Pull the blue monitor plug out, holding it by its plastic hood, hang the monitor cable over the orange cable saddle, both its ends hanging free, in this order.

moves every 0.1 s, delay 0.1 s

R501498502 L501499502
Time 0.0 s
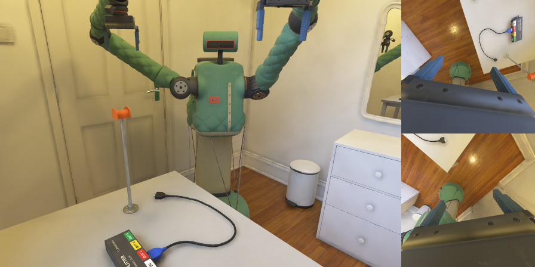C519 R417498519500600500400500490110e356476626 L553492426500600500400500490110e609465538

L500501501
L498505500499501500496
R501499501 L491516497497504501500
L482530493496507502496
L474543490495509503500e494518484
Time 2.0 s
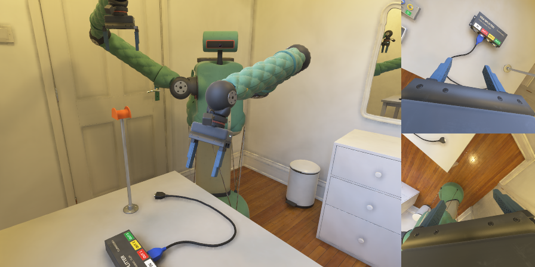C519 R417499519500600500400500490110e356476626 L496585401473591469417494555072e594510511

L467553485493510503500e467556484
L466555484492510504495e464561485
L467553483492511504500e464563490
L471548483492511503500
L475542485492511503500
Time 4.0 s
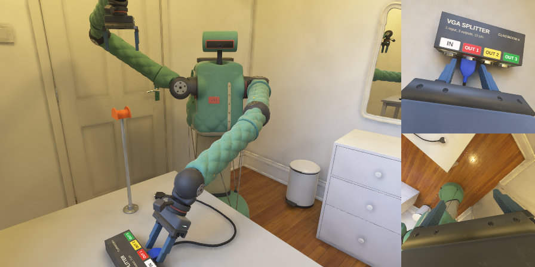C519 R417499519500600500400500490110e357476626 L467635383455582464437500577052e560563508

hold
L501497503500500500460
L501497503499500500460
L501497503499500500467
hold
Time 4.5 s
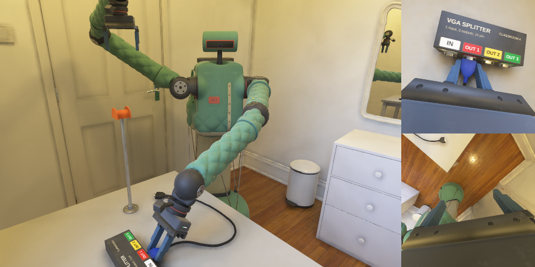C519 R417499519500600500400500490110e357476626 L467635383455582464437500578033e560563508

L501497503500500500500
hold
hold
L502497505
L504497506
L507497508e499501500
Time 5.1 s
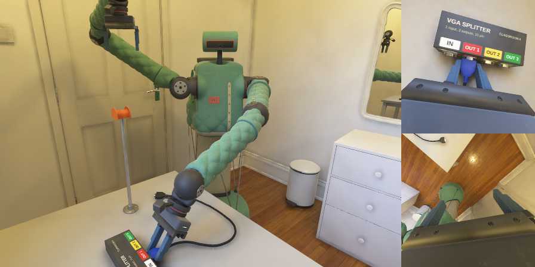C519 R417499519500600500400500490110e357476626 L467635383455582463437500577033e561563508

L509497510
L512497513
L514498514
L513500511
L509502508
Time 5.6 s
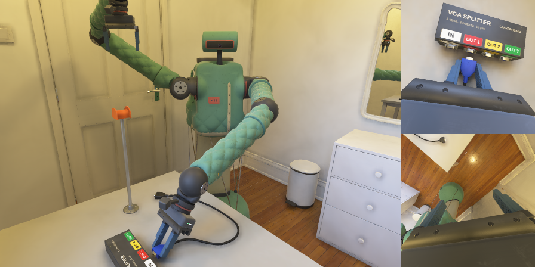C519 R417498520500600500400500490110e357476626 L472635388455582464437500577033e572557506

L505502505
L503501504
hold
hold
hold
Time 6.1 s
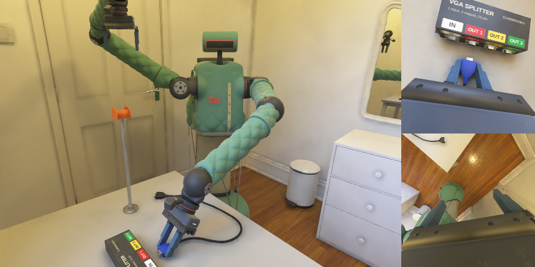C519 R417499519500600500400500490110e357476626 L473636389455582464437500578033e574557505

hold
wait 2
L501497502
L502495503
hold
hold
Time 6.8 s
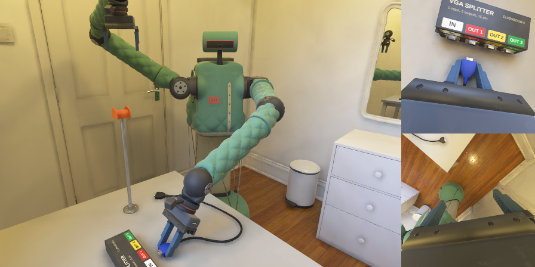C519 R417499519500600500400500490110e357476626 L474636389456582464437500578033e575556505

hold
hold
L501498502500500500517
hold
hold
hold
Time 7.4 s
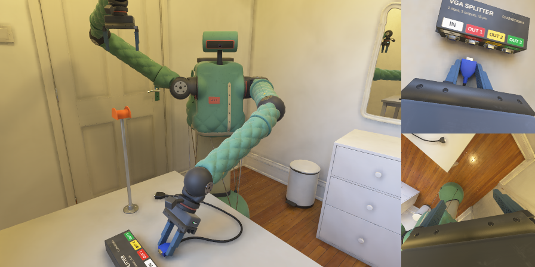C519 R417499519500600500400500490110e357476626 L474636389456582464437500578050e575556505

L501497502
L501493502
L502486502500498500500
L505475503503491500500e491486500
L510466506507484499497e491472502
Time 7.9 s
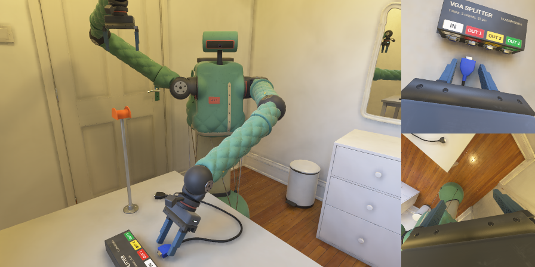C519 R417499519500600500400500490110e357476626 L474633389456582463435500576050e576551505

L521465513511477498500e496463501
L532474521514471497500e503461503
L544486526515469497500e514470502
L550494531516468498497e522478502
L555498533516468498500e525481502
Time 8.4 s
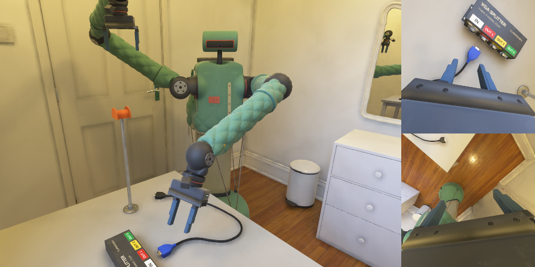C519 R417499520500600500400500490110e357476626 L489621398476591466408490538044e585528507

R502498501 L554499535516468497500e525485503
L555499537516468497500e530492502
L555501537516469498497e536501502
L554502536516470498500e531501502
L547505533515472498500e523502502
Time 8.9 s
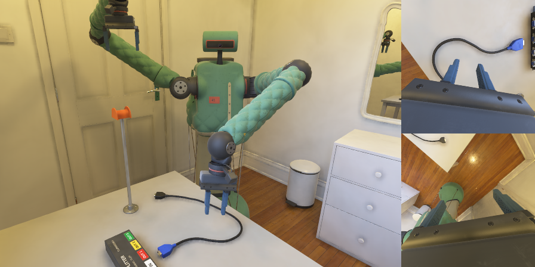C519 R417499519500600500400500490110e356476626 L517621415494598484403491479041e604518510

L535506526512477498500e517511499
L525507518509482498500e515521497
L513505510506490499500e506520496
L506502505503495499500e498514496
L502499503e495509497
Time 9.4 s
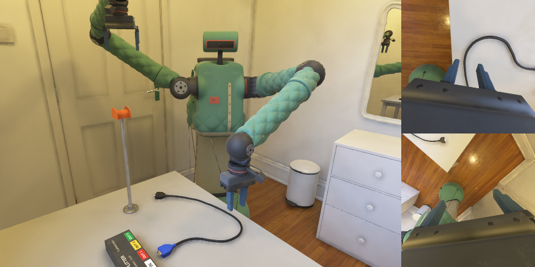C519 R417498519500600500400500490110e356476626 L530624425500600499414499448041e613521510

Le494509497
hold
L501498501
hold
hold
L501499501
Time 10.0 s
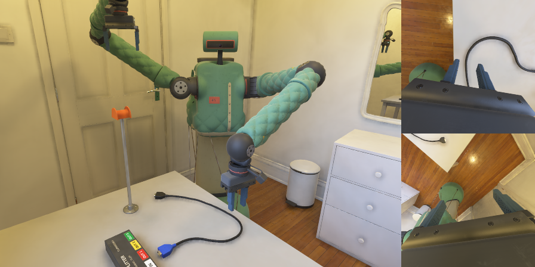C519 R417498519500600500400500490110e356476626 L530625425500600499415500448041e613521510

L501499500
hold
hold
hold
L501508503500501501494
L501518504501502501490
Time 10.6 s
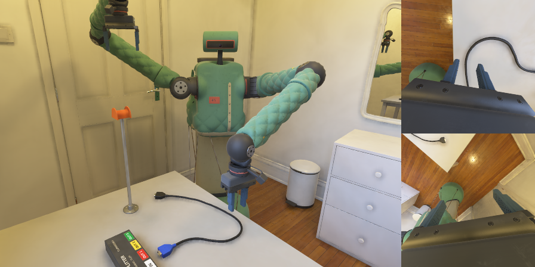C519 R417498519500600500400500490110e356476626 L530627425500600500414499449041e613522510

L502523504e492520494
L501521502500501500493
L501517502
L501514503
L501506501
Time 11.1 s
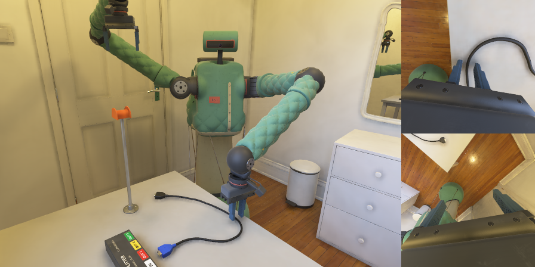C519 R417499519500600500400500490110e356476626 L531637426500600500414500450028e613528509

hold
hold
L500498501500500500472
hold
hold
hold
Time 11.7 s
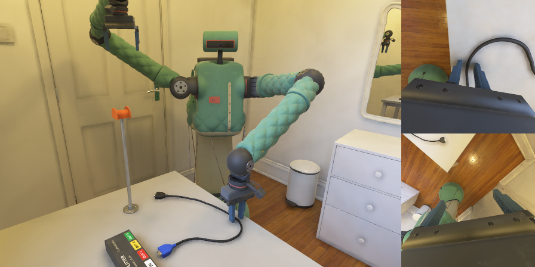C519 R417498519500600500400500490110e356476626 L530637426500600500414500450013e612529508

hold
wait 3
L501496501499500500500
L501493501
L497486502499500501500
L492480503499500501500
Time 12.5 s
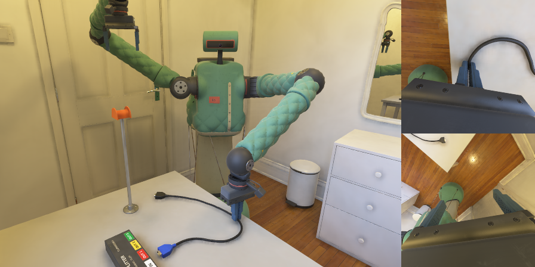C519 R417498519500600500400500490110e356476626 L530636426500600500414499450006e613527509

L485472505498499502500e490490500
L479465506498499503500e488486501
L471457507498499504500e487484502
L465454509498499504500e483484501
L460451510497498504500e479481502
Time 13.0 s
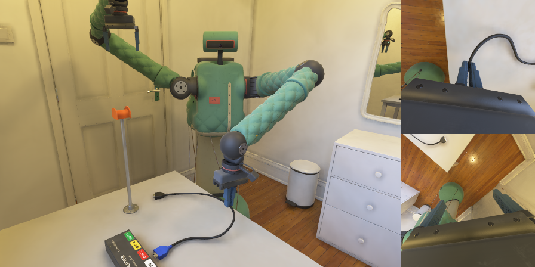C519 R417498519500600500400500490110e356476626 L519619428495600496414494449006e609516511

L459452510497498504500e478484502
L457451510497498505500e477485502
L456450509497498505500e474485502
L457451507497498505500e472486502
L456451505497498504500e469489502
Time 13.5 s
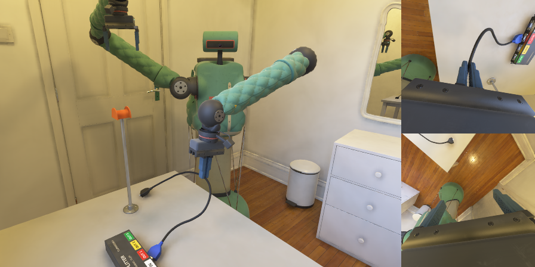C519 R417498519500600500400500490110e357476625 L498595433488599491417485446006e600504514

L456451503497498504500e467491502
L456451502498499505500e465492502
L457450502497499505500
L459451504497498505500
L461450508497498504500
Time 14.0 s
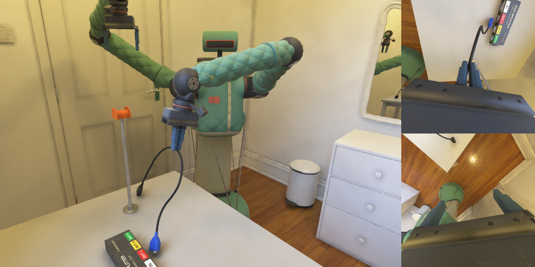C519 R417499519500600500400500490110e357476625 L474571434481597486420476445006e586496517

L466449513497498505500e472487508
L469449520496498505500e478481511
L473450524496498505500e483480512
L474455524497498504500e481486509
L473459519498499504500e477490508
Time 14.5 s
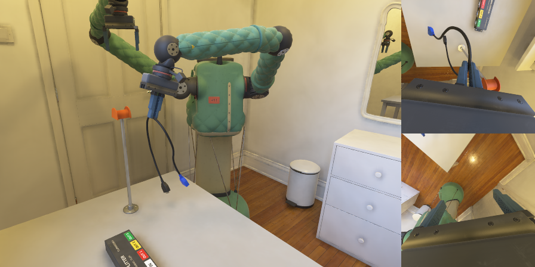C519 R417498519500600500400500490110e357476625 L457546442474594479424467444006e578484523

L471469510499499503500
L469474502499499503500
L470485494
L473489489
L478494488e459519500
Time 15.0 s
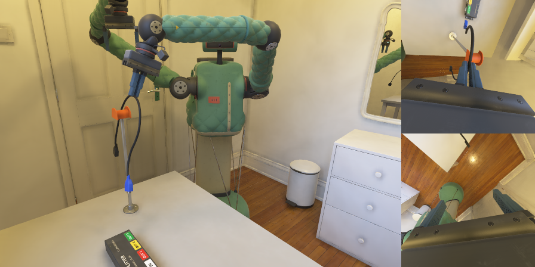C519 R417499519500600500400500490110e357476625 L441533444471593478427463443006e563485525

L485496490
L492497495
L497497499
L501497500
hold
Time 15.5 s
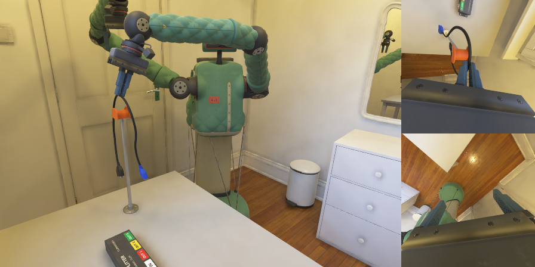C519 R417498519500600500400500490110e357476625 L435532440471593477427463443006e556487526

L501499501499500500500
hold
L501498502
hold
hold
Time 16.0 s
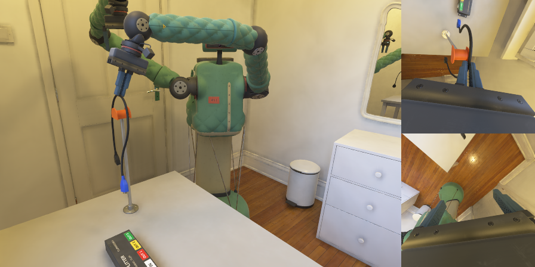C519 R417499519500600500400500490110e357476625 L435532439471593477427463443006e556487526

L503497502
hold
hold
hold
hold
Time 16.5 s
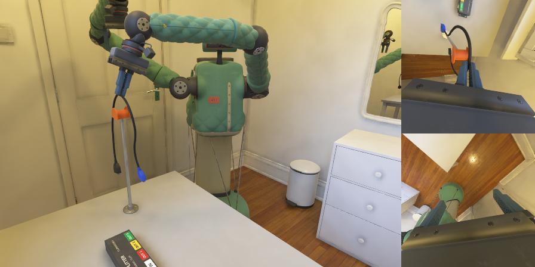C519 R417498519500600500400500490110e357476625 L435532440471593477427462443006e556487526

hold
hold
L501506502500499500500
L500514502500498501500
L499517502500498501500
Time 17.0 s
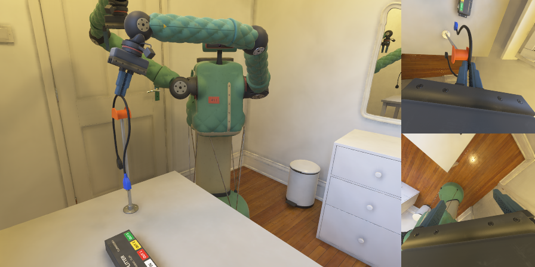C519 R417498519500600500400500490110e357476625 L435534440471593477427463443006e557488525

L500515502
L500513502
L501510501
L502505502
hold
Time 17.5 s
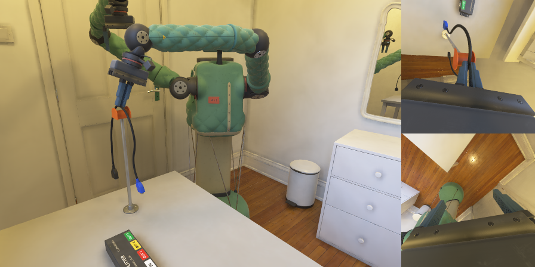C519 R417499519500600500400500490110e357476625 L435542440471593476428462442006e558490524

hold
hold
hold
hold
L500498501
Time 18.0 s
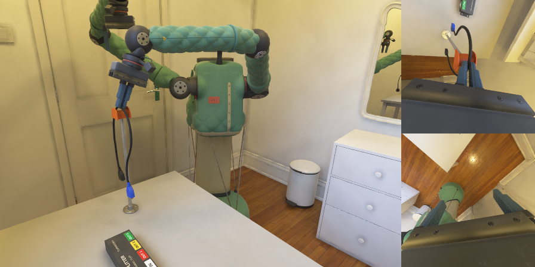C519 R417498519500600500400500490110e357476625 L435542440471593476428462442006e558490524

hold
hold
hold
hold
L501499502500500500510
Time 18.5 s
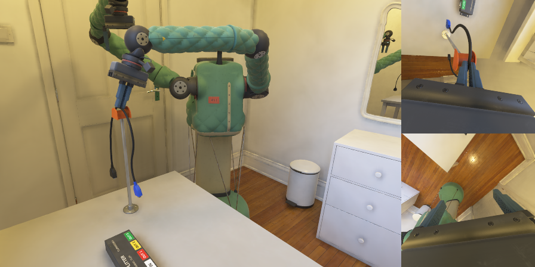C519 R417499519500600500400500490110e357476625 L434542440471593476428462442006e557490524

L501499502500500500508e487507500
hold
hold
L501497501
L502490501
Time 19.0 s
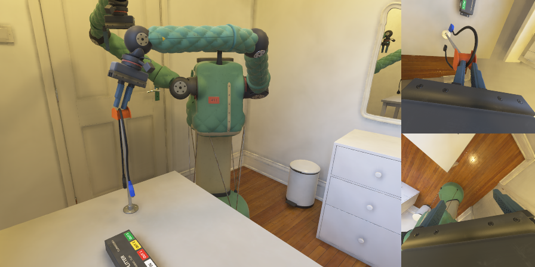C519 R417498519500600500400500490110e357476625 L434542440471593476428462442014e557490524

L502481502500500500515
L504471504
L506465508500500500535
L514466518e506485507
L521472528500500500520
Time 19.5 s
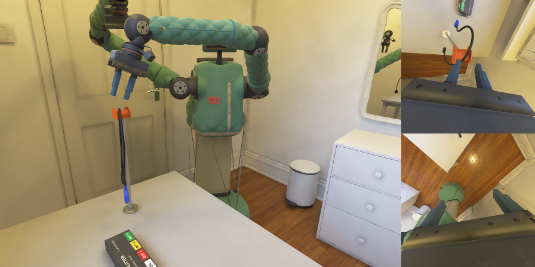C519 R417499519500600500400500490110e357476625 L437529443471593477428462441049e560483527

L526477533
L526482534500500500506
L521488527
L514492518e509493503
L507495510
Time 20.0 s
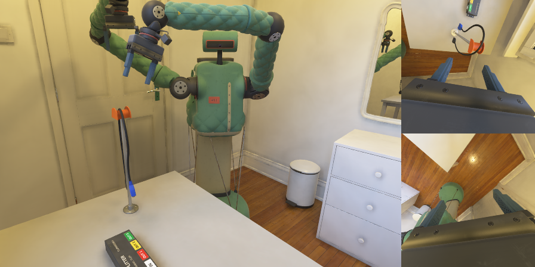C519 R417498520500600500400500490110e357476625 L447521456471592476428462442070e575472532

hold
hold
hold
R502498502
hold
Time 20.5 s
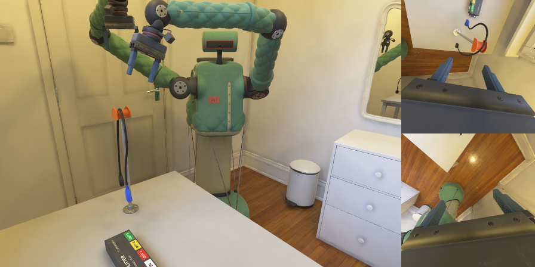C519 R417499519500600500400500490110e357476625 L448521458471593476428462441070e576471532

hold
hold
hold
hold
L502498502
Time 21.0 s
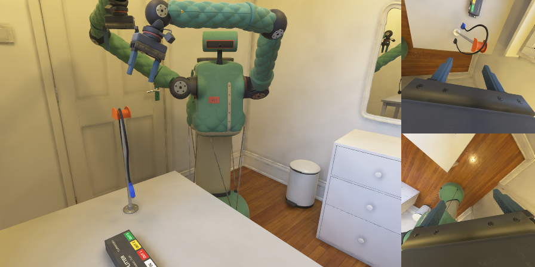C519 R417499519500600500400500490110e357476625 L448521458471593476428462441070e576471532

hold
hold
hold
hold
hold
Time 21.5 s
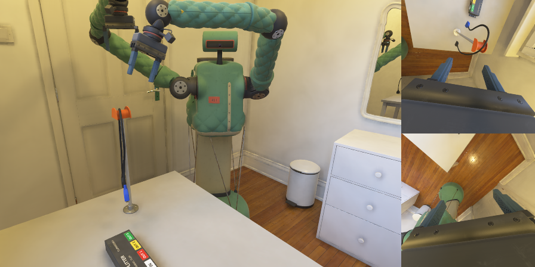C519 R417499519500600500400500490110e357476625 L448521458471593476428462441070e576471532

hold
hold
hold
hold
hold
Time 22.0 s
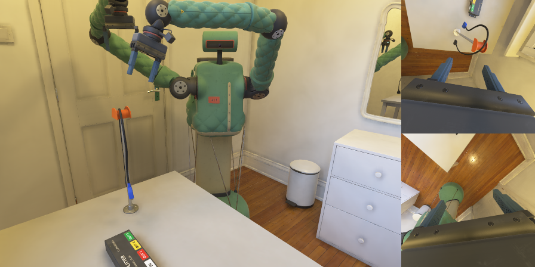C519 R417499519500600500400500490110e357476625 L448521458471593476428462441070e576471532

hold
hold
hold
hold
hold
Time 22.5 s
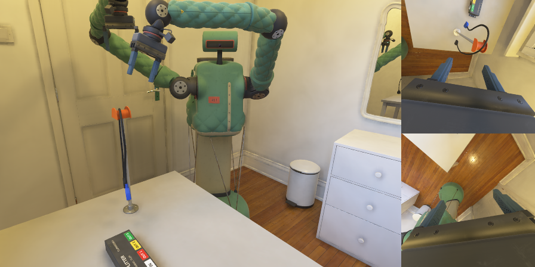C519 R417499519500600500400500490110e357476625 L448521458471593476428462441070e576471532

hold
hold
hold
hold
hold
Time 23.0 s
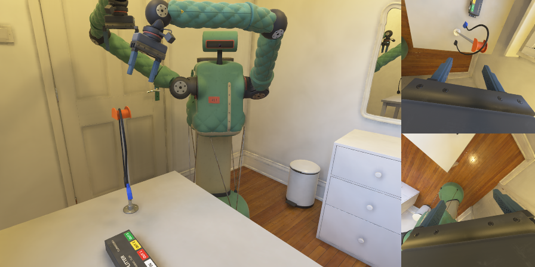C519 R417499519500600500400500490110e357476625 L448521458471593476428462441070e576471532

hold
hold
hold
hold
hold
